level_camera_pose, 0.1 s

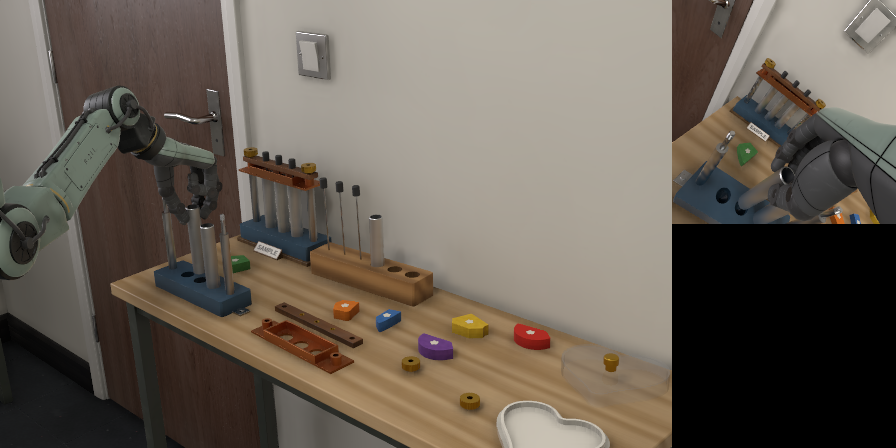R -290 583 1608, 6 100 6, 72 -9 69, 15, tips 20 38 148, 31 71 149, 8 73 150, -13 52 68. Base. Camera 749, -2 36 93, 100 5 0
R427646652506600506572491569015t500500500i500500500m500500500r500500500 B500500500

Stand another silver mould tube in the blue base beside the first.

R427646652506600506572491569000t502518495i498491497m500491496r500499500
